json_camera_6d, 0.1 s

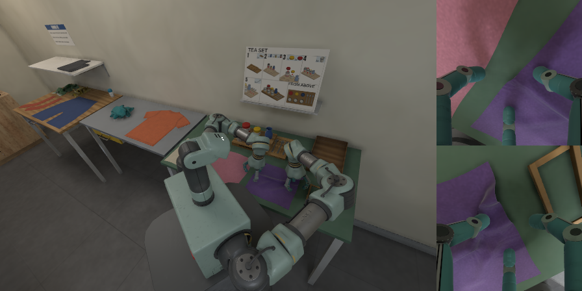R 399 203 1003, 26 77 58, -1 60 -80, 57, tips 0 -37 147, 32 19 147, -32 18 147. L 202 158 1109, -1 70 72, 86 -36 36, 69, tips 0 42 147, 37 -21 147, -37 -22 147. Base. Camera 892, -13 -74 -66
{"right": {"position": [0.399, 0.203, 1.003], "rotation": [0.967, -0.200, -0.159, -0.007, 0.602, -0.799], "gripper": 0.057, "thumb": [0.000, -0.037, 0.147], "index": [0.032, 0.019, 0.147], "middle": [-0.032, 0.018, 0.147]}, "left": {"position": [0.202, 0.158, 1.109], "rotation": [-0.507, -0.623, 0.595, 0.862, -0.357, 0.361], "gripper": 0.069, "thumb": [0.000, 0.042, 0.147], "index": [0.037, -0.021, 0.147], "middle": [-0.037, -0.022, 0.147]}, "base": [0.000, 0.000, 0.000]}

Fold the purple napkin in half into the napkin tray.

{"right": {"position": [0.397, 0.208, 0.999], "rotation": [0.967, -0.199, -0.159, -0.008, 0.601, -0.799], "gripper": 0.064, "thumb": [0.000, -0.040, 0.147], "index": [0.035, 0.020, 0.147], "middle": [-0.034, 0.020, 0.147]}, "left": {"position": [0.201, 0.158, 1.110], "rotation": [-0.508, -0.624, 0.594, 0.861, -0.356, 0.362], "gripper": 0.053, "thumb": [0.000, 0.034, 0.145], "index": [0.027, -0.015, 0.145], "middle": [-0.027, -0.016, 0.145]}, "base": [0.000, 0.000, 0.000]}
